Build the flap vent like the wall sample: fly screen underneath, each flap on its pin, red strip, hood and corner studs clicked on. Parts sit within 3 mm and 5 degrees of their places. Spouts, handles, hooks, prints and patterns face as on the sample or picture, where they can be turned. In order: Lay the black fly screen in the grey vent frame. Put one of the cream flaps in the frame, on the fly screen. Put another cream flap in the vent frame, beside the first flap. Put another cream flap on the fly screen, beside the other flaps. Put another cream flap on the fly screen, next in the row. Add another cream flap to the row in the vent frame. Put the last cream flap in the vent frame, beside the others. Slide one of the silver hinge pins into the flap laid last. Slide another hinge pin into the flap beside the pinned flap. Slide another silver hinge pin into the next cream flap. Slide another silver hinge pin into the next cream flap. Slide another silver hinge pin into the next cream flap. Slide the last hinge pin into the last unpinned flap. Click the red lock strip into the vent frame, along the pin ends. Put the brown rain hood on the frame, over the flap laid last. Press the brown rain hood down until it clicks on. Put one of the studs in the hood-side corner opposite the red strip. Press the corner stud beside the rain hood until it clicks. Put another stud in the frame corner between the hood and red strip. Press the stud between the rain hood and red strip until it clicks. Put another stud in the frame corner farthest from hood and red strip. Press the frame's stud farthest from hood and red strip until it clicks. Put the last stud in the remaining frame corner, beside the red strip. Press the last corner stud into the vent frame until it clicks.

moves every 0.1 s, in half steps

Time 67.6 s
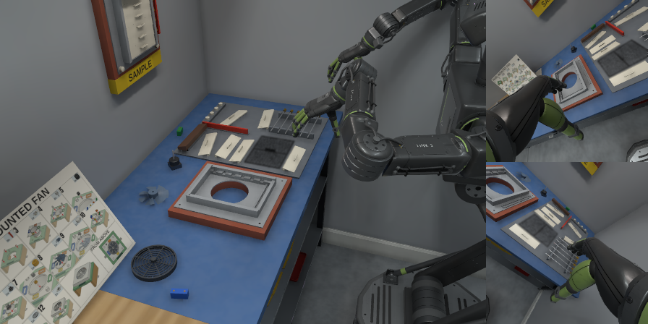C534 R592669621500600499403500526096t515488623i521606624m504606625r487607622l472604602e686600640 L554671536500600499596499473096t515512623i521394624m504394625r487393622l472396602e568638454

R501498497 L501498497
hold
Ri501500500r500489501l500498501
Ri502500500m501500500r500458494l502476507
Ri502500500m502500500r502437467l506446496 L503498498
Rm502500500r503450448l507439468
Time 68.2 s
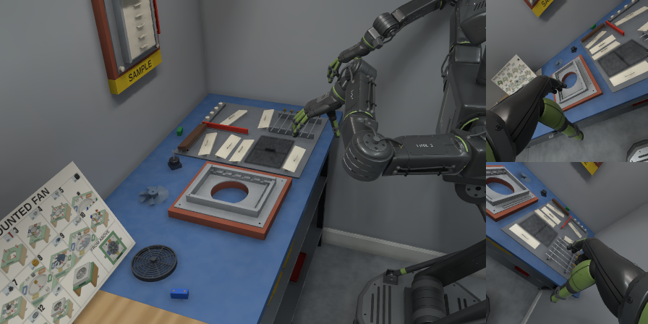C534 R592669621500600499403500526096t515488623i523605624m505606625r488562613l474576609e685600640 L554671536500600499596499474096t515512623i521394624m504394625r487393622l472396602e568638454

Rl505462455
Rl501489465
Rl500500486
Rt500501500i501499500m500499500r500500495l500501494
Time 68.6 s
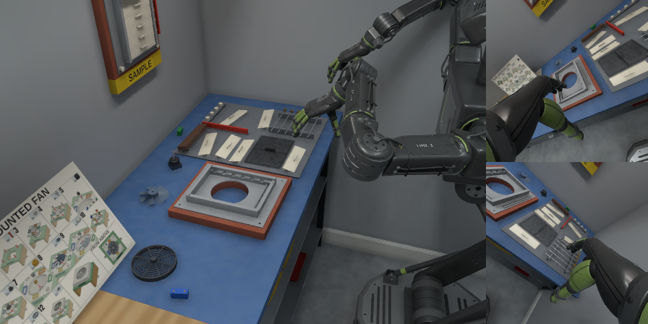C534 R592669621500600499403500526096t515488623i523606624m506606625r490540571l478538563e686600640 L554671536500600499596499473096t515512623i521394624m504394625r487393622l472396602e568638454

Rt500512501i500485501m500488500 L498498487
Ri500485501 L495498467
Rt500514501i500487500m500488500 L489498440
R502496496t500512500i500489500m500488500 L485498414
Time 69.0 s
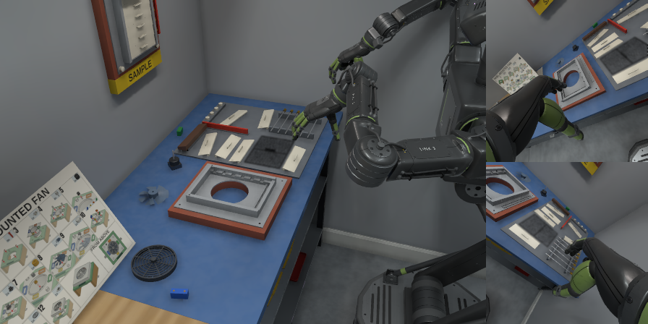C534 R592669621500600499403500526077t515500624i523590625m506594625r490540566l478539560e686600640 L553671530500600499596500474096t515512623i521394624m504394625r487393622l472396602e570640448

Rt500513500i500488500m500488500 L482500399
Rt500513500i500488500m500488500 L481500393
Rt500512500i500488500m500488500 L480498396e559510407
Rt500510500i500488500m500488500 L481498398
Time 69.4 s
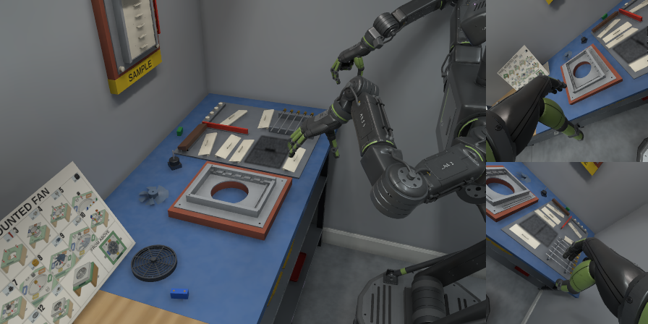C534 R592669620500600499403500526046t515516625i523575625m506579625r490540566l478539560e686600640 L548671508500600500596499473096t515512623i521394624m504394625r487393622l472396602e581643427

Rt500509500i500488500m500488500 L485498414
Rt500509500m500488500 L490500437
Rt500510500i500495500m500495500 L493498464
Rt500504500i500497500m500494500 L498498487
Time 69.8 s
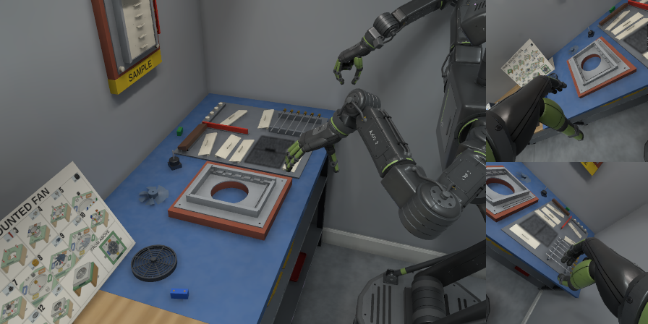C534 R592668620500600499403500526022t515527625i523563625m506565626r490540566l478539560e686600640 L546671493500600500596499473096t515512623i521394624m504394625r487393622l472396602e591645416

Rt500504500
Rt500504499i500497499m500497499l500500499
Rt501516495i499491497m500493496r500500498l501500498
Rt500506499i500497500m500497499r500501499l500500499
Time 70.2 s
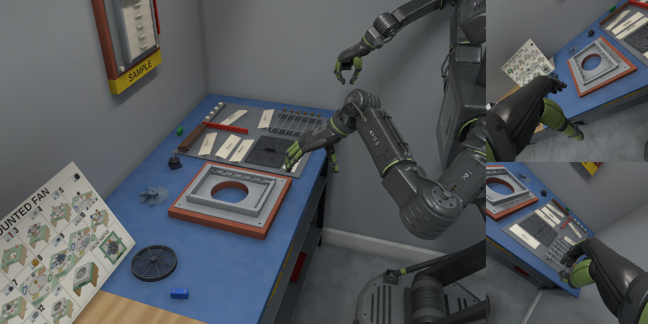C534 R592669620500600499403500526009t515535623i523559624m506560624r490540566l479539559e686600640 L545671493501600500596499473096t515512623i521394624m504394625r487393622l472396602e591645416

Rt501510497i499495499m500494499r500501498l500501498
R504496499t499493502i501504501m500504502r500500501l500500501 L502496499
Ri501505501
Ri501505501
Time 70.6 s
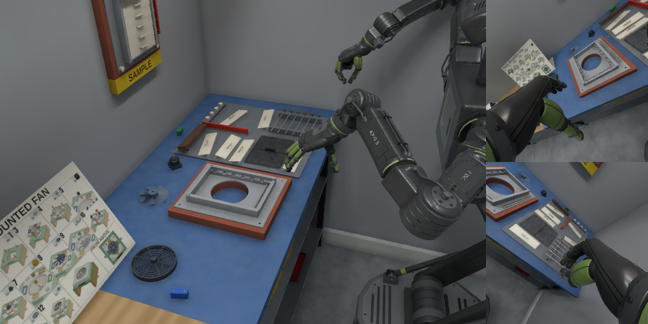C534 R592668620500600500403500526008t515536623i524559625m506560625r490540566l479539559e686600640 L545671493501600500596499473096t515512623i521394624m504394625r487393622l472396602e591645416

hold
hold
B500500501
B503500507
B508501519
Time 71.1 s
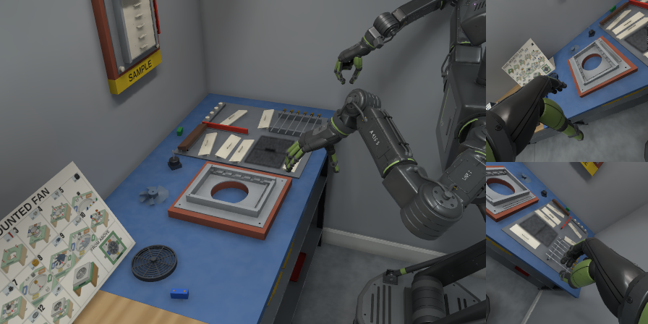C534 R592668620499600499403500525013t515533624i524561625m506561625r490540566l479539560e685600640 L546671492500600500597500474096t515512623i521394624m504394625r487393622l472396602e591645415

B514502532
B519503543
B523503553
B526504562
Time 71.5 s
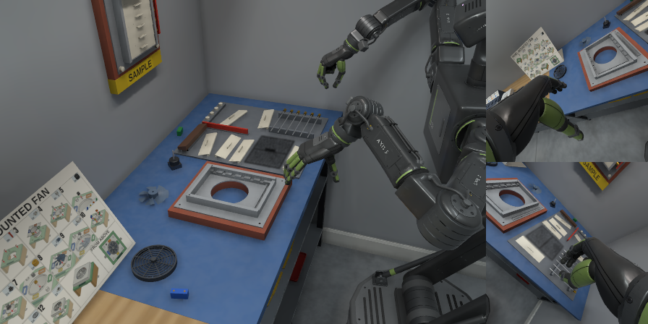C534 R573668610499600499401500513013t515533624i524561625m506561625r490540566l479539560e663600642 L543671478500600500599500486096t515512623i521394624m504394625r487393622l472396602e598645407

B529505569
R501498497 B531505573
B532505575
B532506576
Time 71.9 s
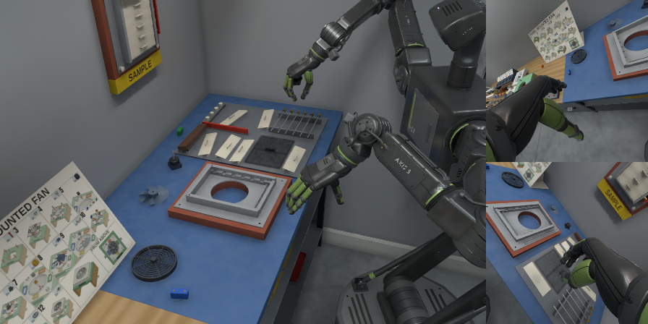C534 R543668588500600499400500491013t515533624i524561625m506561625r490540566l479539560e623600639 L542671453501600500600499508096t515512623i521394624m504394625r487393622l472396602e611645396

B531506574
B530505570
B527504564
B523504556
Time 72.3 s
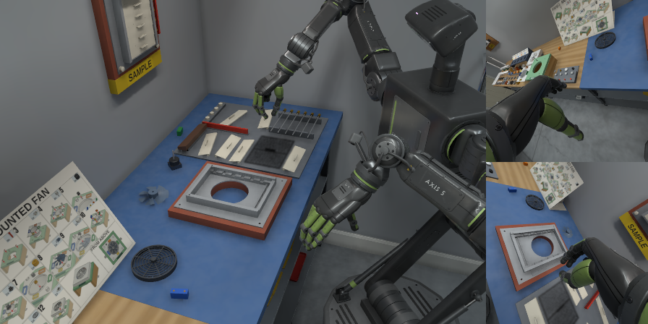C534 R521668563500600499404500472013t515533624i524561625m506561625r490540566l479539560e587600627 L546671430501600500596499527096t515512623i521394624m504394625r487393622l472396602e627645387

B519503546
B515502535
B510501523
B505501510
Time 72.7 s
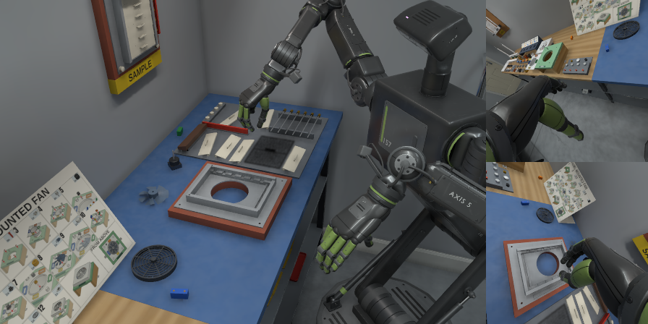C534 R509668544500600500409500459013t515533624i524561625m506561625r490540566l479539560e569600618 L552671415501600500592499540096t515512623i521394624m504394625r487393622l472396602e636645384

hold
hold
hold
hold
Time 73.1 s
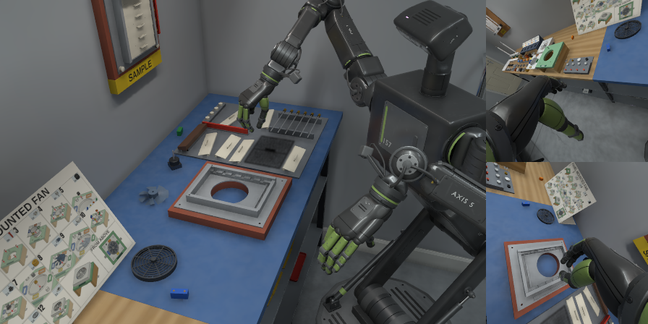C534 R509668544500600499409500459013t515533624i524561625m506561625r490540566l479539560e569600618 L552671415500600500592500540096t515512623i521394624m504394625r487393622l472396602e636645384

hold
R500502500 L500502500
R503512501e501516502 L503512501e500514500
R503528501e501532502 L503526501e500530500
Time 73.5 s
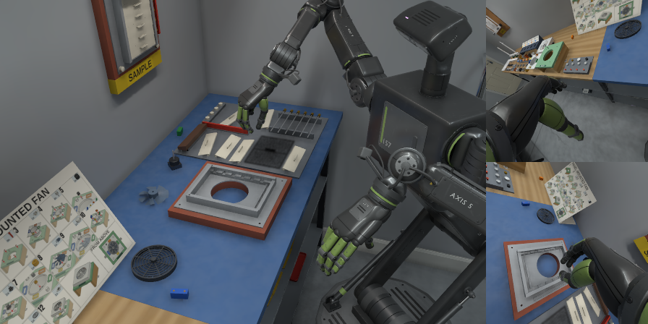C534 R508670543500600499409500459013t515533624i524561625m506561625r490540566l479539560e568601618 L552672415501600500592499540096t515512623i521394624m504394625r487393622l472396602e636646384

R503534501e503538501 L503534501e500538500
R503526501e502530499 L503526501e500532500
R501512502e501516502 L501512502
hold
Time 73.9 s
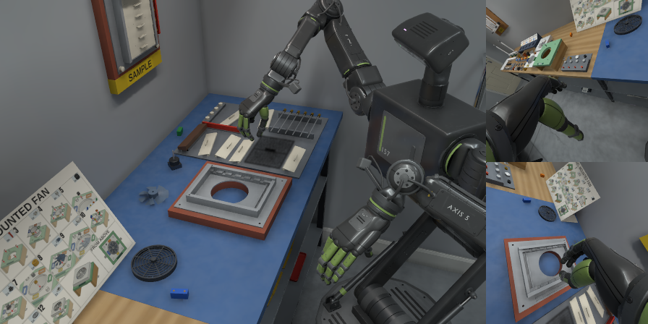C534 R509676543500600499409500459013t515533624i524561625m506561625r490540566l479539560e569608618 L552678415501600500592499540096t515512623i521394624m504394625r487393622l472396602e636653384

L500498500
hold
hold
hold
R502498499499502498500
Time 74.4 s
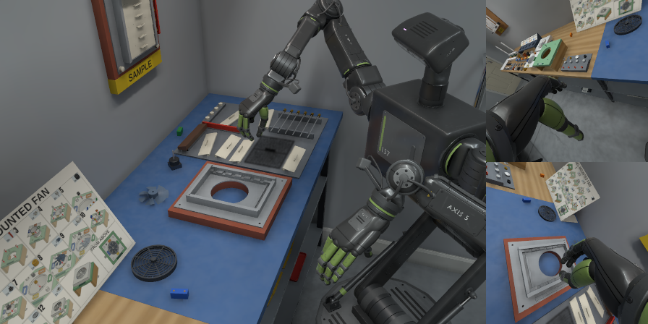C534 R509676544500600499409500459013t515533624i524561625m506561625r490540566l479539560e568608618 L552678415501600500592499540096t515512623i521394624m504394625r487393622l472396602e636653384

R504498499495504496500
R504498499490510495500e505502504
R506500498483516489500
R509500499479522485500e509500503
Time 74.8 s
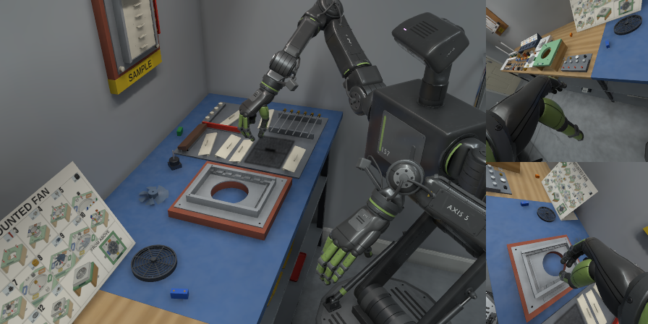C534 R509676543505600492406502466013t515533624i524561625m506561625r490540566l479539560e569608619 L552678415501600500592499540096t515512623i521394624m504394625r487393622l472396602e636653384

R509496496474528481500e513500506
R511494495468534476500e514502507
R508492495463540472500e515506512
R506488494456546469500e516508513
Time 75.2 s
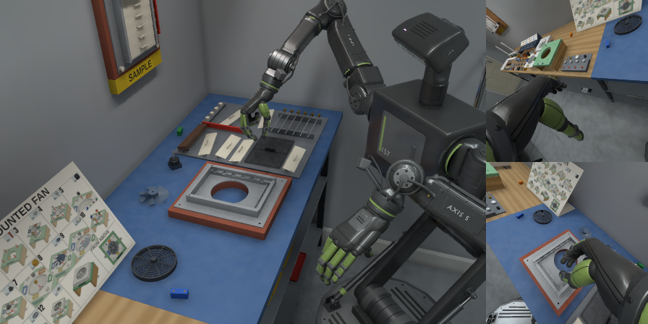C534 R512674540518590461402516492013t515533624i524561625m506561625r490540566l479539560e572609621 L552678415501600500592499540096t515512623i521394624m504394625r487393622l472396602e636653384

R503484493451552465500e519508514
R498478494446558461500e520510516
R493474497443562456500e520512516
R487468502438566452500e521514517
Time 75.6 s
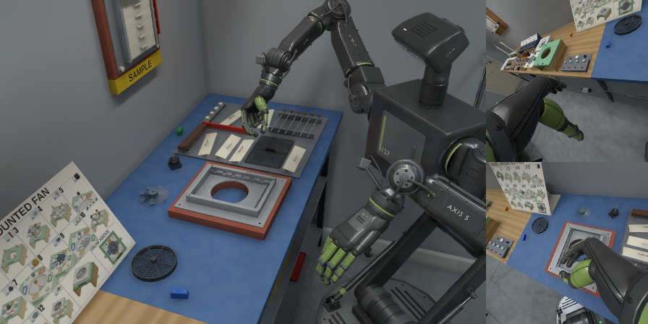C534 R511668538515559421415549521013t515533624i524561625m506561625r490540566l479539560e576611624 L552678415501600500592499540096t515512623i521394624m504394625r487393622l472396602e636653384

R478464507433570448500e524516518
R470462517430574443500e524518518
R463462527424578438500e524520518
R456464538419580434500
